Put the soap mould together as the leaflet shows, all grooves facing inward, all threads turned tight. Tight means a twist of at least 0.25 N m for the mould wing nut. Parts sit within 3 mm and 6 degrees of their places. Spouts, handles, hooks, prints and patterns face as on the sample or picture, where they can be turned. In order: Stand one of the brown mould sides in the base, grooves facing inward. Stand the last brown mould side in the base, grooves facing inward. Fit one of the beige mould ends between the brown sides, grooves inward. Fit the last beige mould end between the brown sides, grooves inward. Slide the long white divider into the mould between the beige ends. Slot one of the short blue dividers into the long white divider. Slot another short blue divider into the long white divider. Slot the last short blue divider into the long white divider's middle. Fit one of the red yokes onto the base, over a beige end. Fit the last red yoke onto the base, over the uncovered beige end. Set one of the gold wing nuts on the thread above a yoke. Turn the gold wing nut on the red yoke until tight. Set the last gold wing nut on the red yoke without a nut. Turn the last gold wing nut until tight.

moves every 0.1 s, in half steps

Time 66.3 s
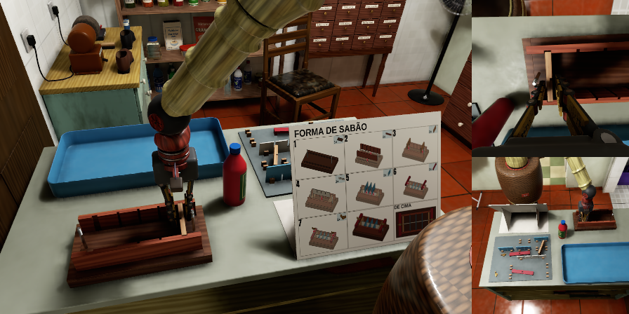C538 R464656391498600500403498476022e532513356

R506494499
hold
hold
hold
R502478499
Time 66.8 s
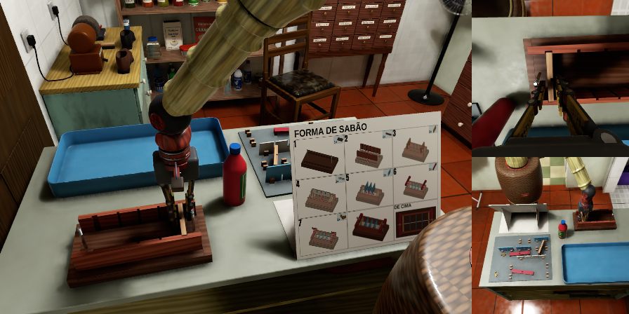C538 R464656391498600500403498476022e532513356

R502458499500500500503
R503434501500500500503
R510426501500496500503
R519418507498484501503
R532422513497472499503
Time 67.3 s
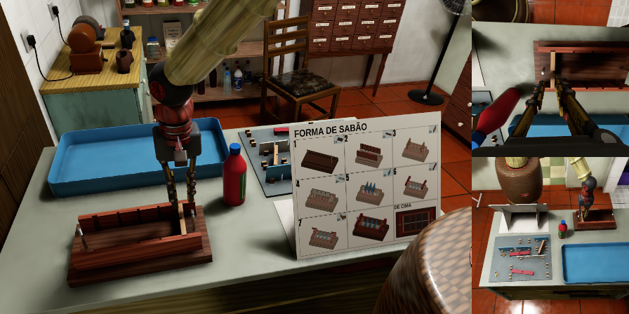C538 R466639392497600499405497469025e538503354

R534436517496464498500
R533450515496462498500
R533458515496462498500
R535462514498462497500
R535462514498462497500
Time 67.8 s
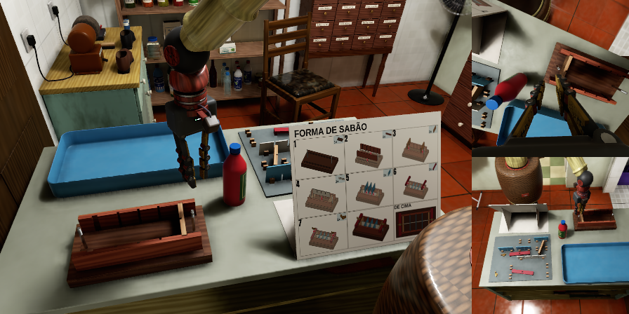C538 R475627396500600496421498438025e546494354

R536462516498462497500
R537464517498462497500
R537466517498462497500
R539466518498462497500
R539466518498462497500
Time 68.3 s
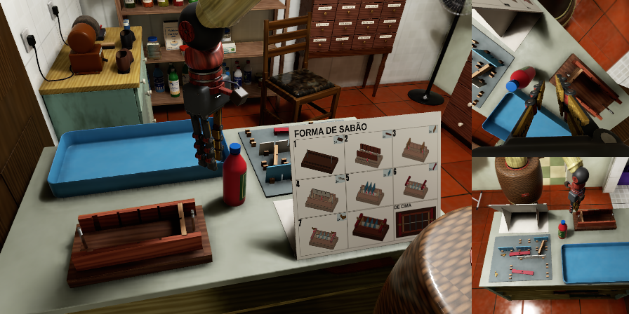C538 R484619401504600495447498415025e551489355

R539470518499462494500
R540470520500462496500
R540474522500462496500
R541476524500464496500
R542480526500464496500
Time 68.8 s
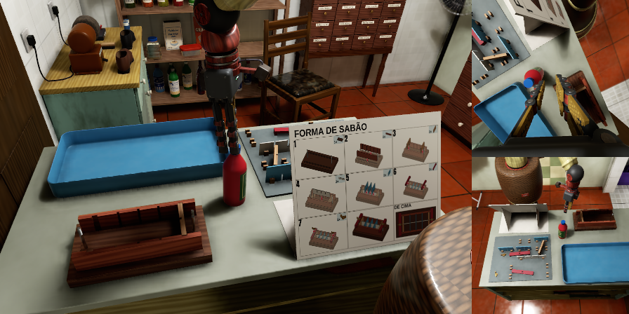C538 R494613407509600497479499402025e556485355

R541482528500462496500
R541488528500462496500
R541494531501462497500
R539500532502462496500
R537504533502462496500
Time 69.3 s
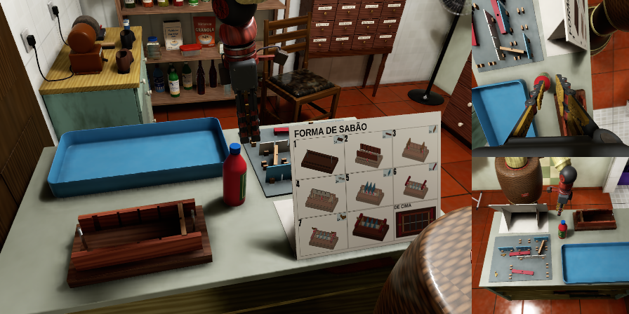C538 R504612416512599501514500401025e560483357

R534508535502462496500
R534512535502462496500
R533516534502462496500
R530520533502462496500
R528522534502464496500
